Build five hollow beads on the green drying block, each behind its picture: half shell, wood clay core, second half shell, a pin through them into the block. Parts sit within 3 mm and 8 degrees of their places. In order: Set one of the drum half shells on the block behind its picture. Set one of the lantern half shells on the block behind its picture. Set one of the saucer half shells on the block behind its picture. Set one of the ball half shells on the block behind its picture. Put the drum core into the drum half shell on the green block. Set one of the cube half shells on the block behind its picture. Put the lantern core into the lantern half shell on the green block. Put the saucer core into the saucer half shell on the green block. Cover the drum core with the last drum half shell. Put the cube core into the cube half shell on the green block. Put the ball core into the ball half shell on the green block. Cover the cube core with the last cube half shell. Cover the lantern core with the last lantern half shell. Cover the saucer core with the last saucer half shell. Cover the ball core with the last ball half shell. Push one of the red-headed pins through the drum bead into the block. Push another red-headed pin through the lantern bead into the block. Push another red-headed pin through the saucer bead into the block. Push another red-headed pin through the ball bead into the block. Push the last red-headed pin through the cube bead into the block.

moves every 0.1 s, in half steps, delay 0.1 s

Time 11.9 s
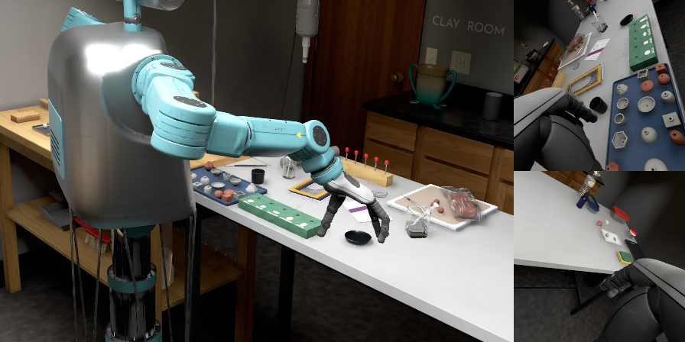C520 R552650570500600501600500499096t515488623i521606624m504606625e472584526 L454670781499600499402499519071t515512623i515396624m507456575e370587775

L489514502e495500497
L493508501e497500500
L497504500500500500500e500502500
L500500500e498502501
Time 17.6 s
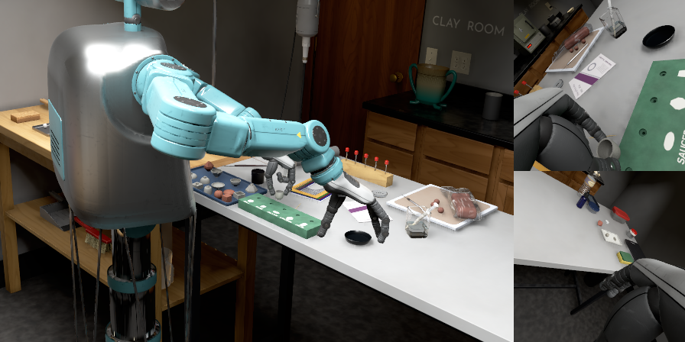C520 R552650570500600500600500499096t515488623i521606624m504606625e472584526 L526689715497600493402496479013t515473624i515435625m507456572e452624759

L565500413496488501500e567514416
L560500419497488500500e560508414
L552504429497488500500
L541504444497488500500
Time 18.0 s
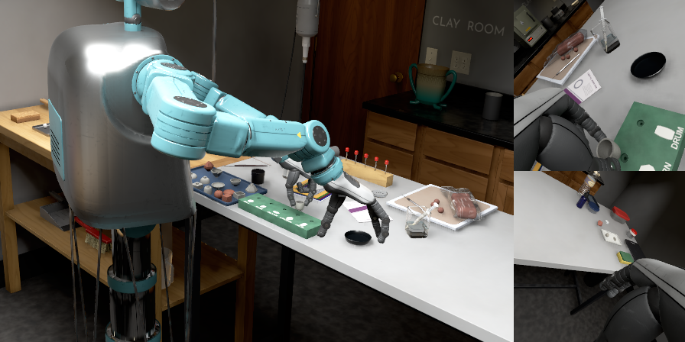C520 R552650570500600500600500499096t515488623i521606624m504606625e472584526 L539689697497599490405494470013t515473624i515435625m507456572e465626742

L527508464498488501500
L514506483498490501500
L505504493
hold
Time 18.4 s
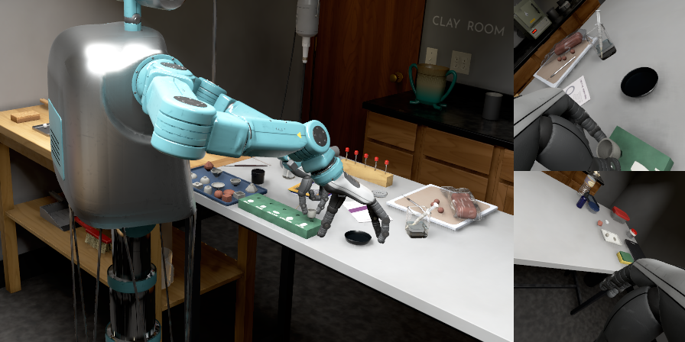C520 R552650570500600500600500499096t515488623i521606624m504606625e472584526 L544690690497599488407493463013t515473624i515435625m507456572e468627734

L500500500500500497500
hold
hold
L501506502498500501500
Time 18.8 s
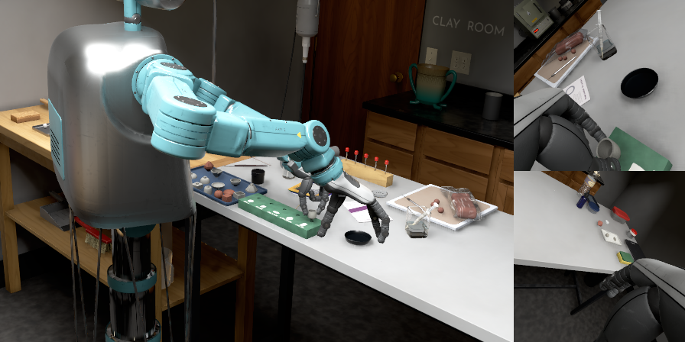C520 R552650570500600500600500499096t515488623i521606624m504606625e472584526 L544691690498599488407494463013t515473624i515435625m507456572e468627734

L503512503
L503512503498500501500
L501508502501500502500
L500506497514500498500
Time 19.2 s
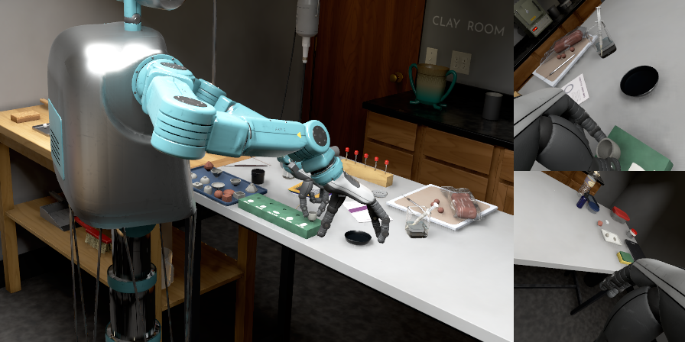C520 R552650570500600500600500499096t515488623i521606624m504606625e472584526 L545693691497599487407492463013t515473624i515435625m507456572e467627733

L498504491523500496500i500501500m500500499
L498502491517500496500t500499500
L499502496509500498500t500501500i500499500m500500501
Lt500502500i500499500m500500501
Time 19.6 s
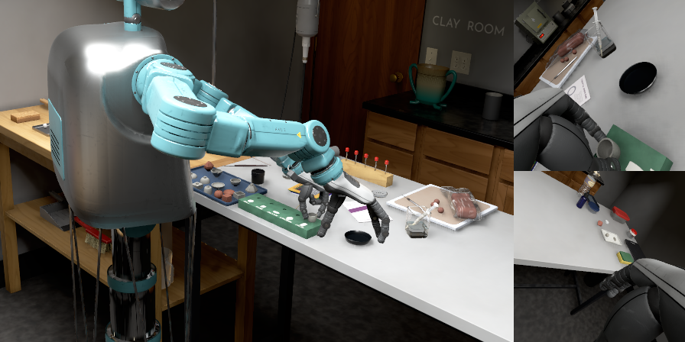C520 R552650570500600501600500499096t515488623i521606624m504606625e472584526 L544693690499600499407499462013t515473624i515435625m507456571e469627729

Lt500502500i500498500
L500500500t500503500i500497500
Lt500503500i500495500
Lm500500501
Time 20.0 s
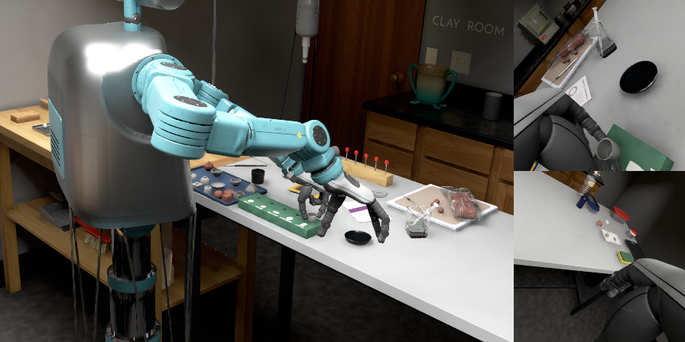C520 R552650570500600500600500499096t515488623i521606624m504606625e472584526 L544693690499600500407499462017t515476624i515432625m507456572e469627729

hold
Lm500500502
hold
hold
L498486504t501504500i500496500
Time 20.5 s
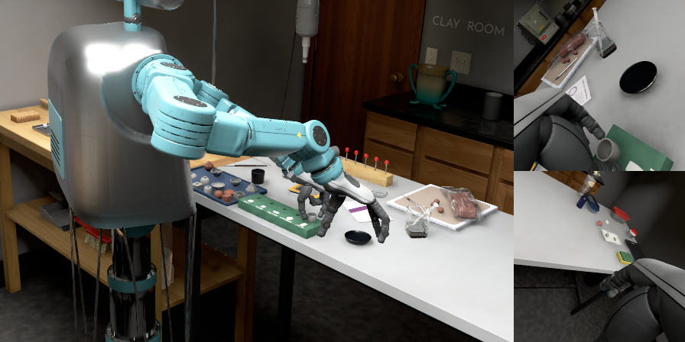C520 R552650570500600500600500499096t515488623i521606624m504606625e472584526 L544693690499600500407499462021t515478624i515429625m507456574e469627729

L494474511
L476474534e488488553
L456480559500502500500e471490580
L440490578t500501500e453494593
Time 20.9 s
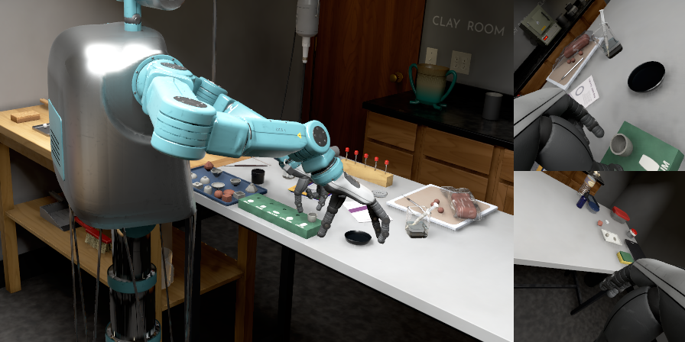C520 R552650570500600501600500499096t515488623i521606624m504606625e472584526 L540689696499600500407499463026t515481624i515425625m507456574e466626739

L434496586e442496592
L431502588e435494590
L431502588500502500500e430490584
L432500587e425486578
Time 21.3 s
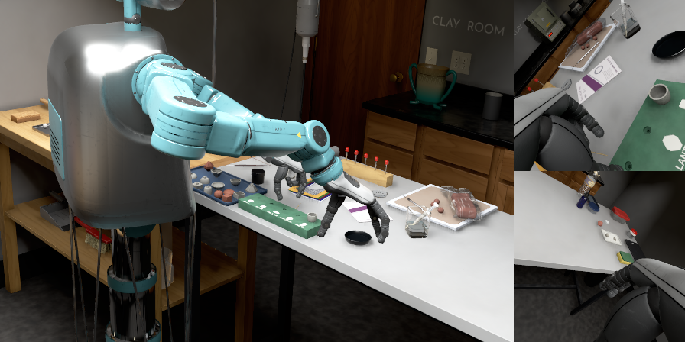C520 R552650570500600501600500499096t515488623i521606624m504606625e472584526 L525688714500600500407500464027t515482624i515425625m507456574e453624758

L432500587e422480572
L431500588
L432500587
L432500587501502502500
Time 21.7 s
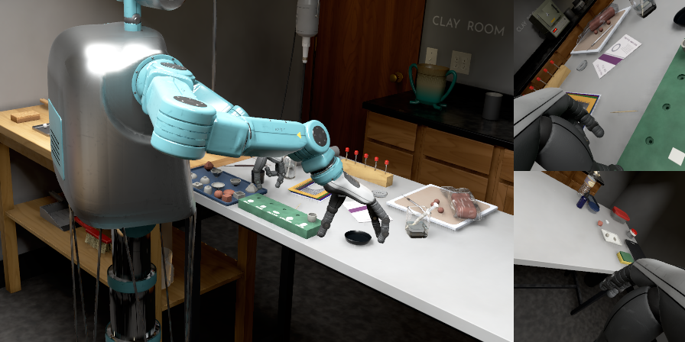C520 R552650570500600501600500499096t515488623i521606624m504606625e472584526 L511688733500600500407500464027t515482624i515425625m507456574e435620772

L432502587
L432500590500502500500e413458540
L432500590
L432500587
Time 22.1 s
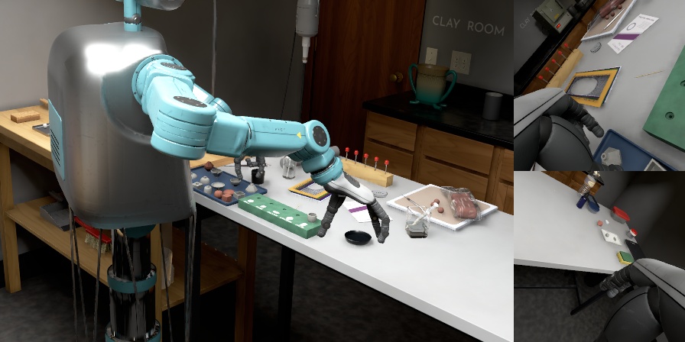C520 R552650570500600501600500499096t515488623i521606624m504606625e472584526 L497688751500600500406500465027t515482624i515425625m507456574e417612781

L432500587
L432500587500502500500
L432502587
L439502579
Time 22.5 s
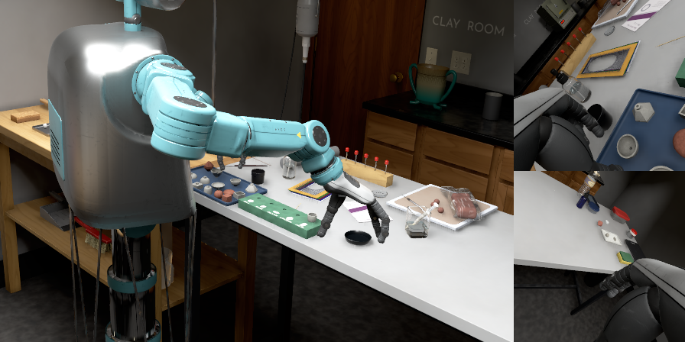C520 R552650570500600501600500499096t515488623i521606624m504606625e472584526 L482688769500600500406500466027t515482624i515425625m507456574e399604783

L448502568
L464506547500502500500
L478510527
L492508512
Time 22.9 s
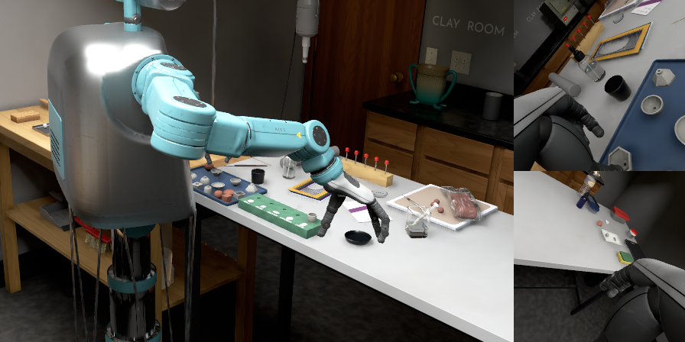C520 R552650570500600501600500499096t515488623i521606624m504606625e472584526 L474689780500600499406500467027t515482624i515425625m507456574e392600783

hold
L500500500
hold
hold
L500508500
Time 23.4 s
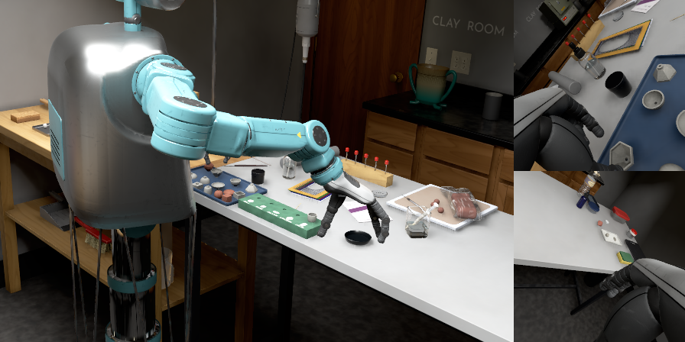C520 R552650570500600500600500499096t515488623i521606624m504606625e472584526 L474690780500600500406500467027t515482624i515425625m507456574e392600783

L500518500
L499530498
L500534497
L502528499
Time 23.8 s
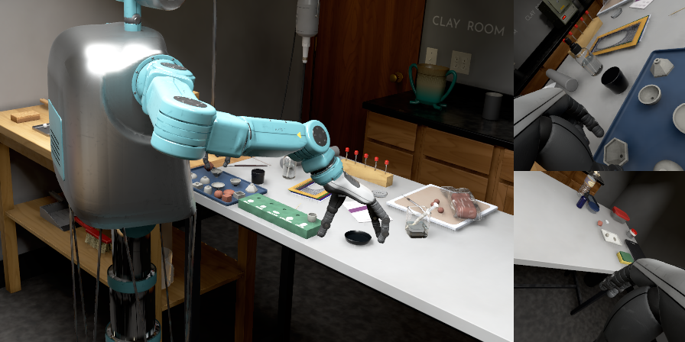C520 R552650570500600500600500499096t515488623i521606624m504606625e472584526 L474695780500600500406500467027t515482624i515425625m507456574e394602783

L500518500
L500510500
hold
hold
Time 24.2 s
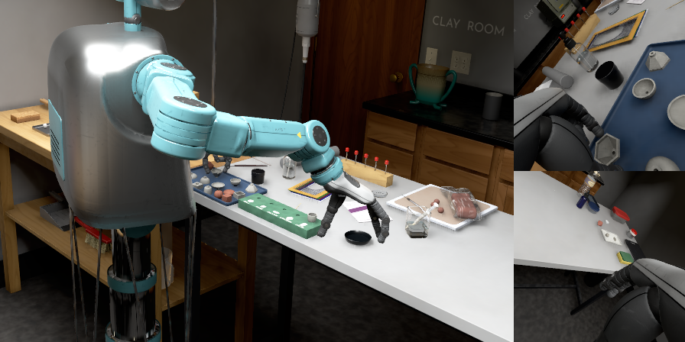C520 R552650570500600500600500499096t515488623i521606624m504606625e472584526 L474698780500600500406500467027t515482624i515425625m507456574e395604782

Lt500497500i500503500
Lt500495500i500505500
Lt500495500i500505500
Lt500495500i500505500
Lt500496500i500505500
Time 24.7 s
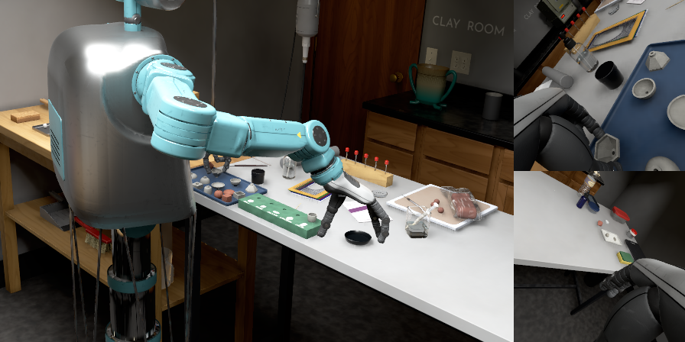C520 R552650570500600500600500499096t515488623i521606624m504606625e472584526 L474698780500600500406500467019t515477624i515430626m507456574e395604782

Lt499500500i500502500
Lt500499499i501503499m500501499
L500494500t500498499m500501498
L502488499t500495499i500504499m500500497
L508476491498496501500
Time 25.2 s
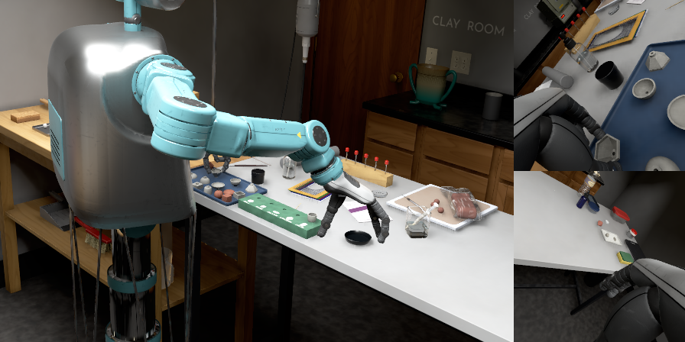C520 R552650570500600500600500499096t515488623i521606624m504606625e472584526 L474697780500600500406500467019t515477624i516431625m507457573e394603783

L519466476498494501500
L539464450498490501500e528498505
L557472425497488503500e554514504
L569482412497488503500e570534498
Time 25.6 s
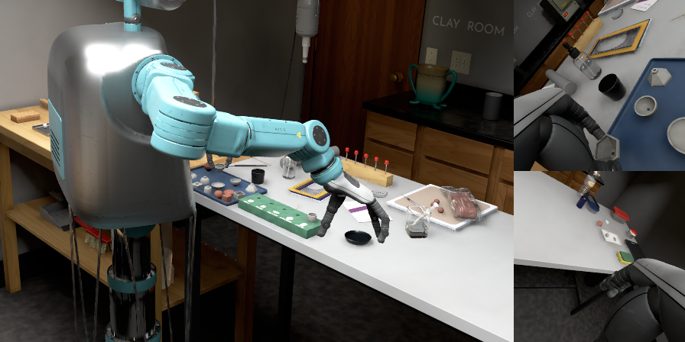C520 R552650570500600500600500499096t515488623i521606624m504606625e472584526 L479690773499600498408499462018t515476624i515431625m507456571e400604783

L571494407497488503500e580546492
L572498406497488500500e589548484
L572498406497488500500
L572498406497488500500
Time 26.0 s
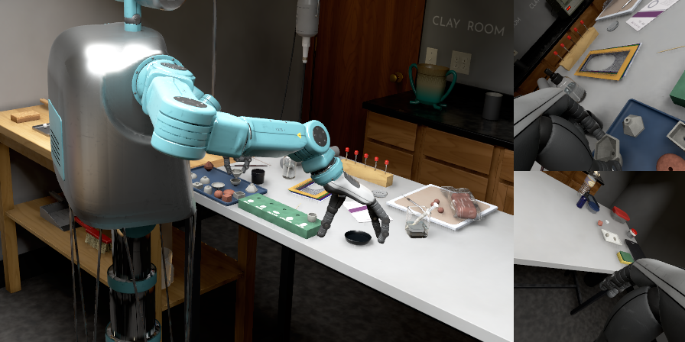C520 R552650570500600500600500499096t515488623i521606624m504606625e472584526 L494689754499600496411497454018t515476624i515431625m507456571e418613780

L569502406497488503500
L571500407497488503500e599538449
L569500406496488501500e598532442
L571500407497488500500e593528433
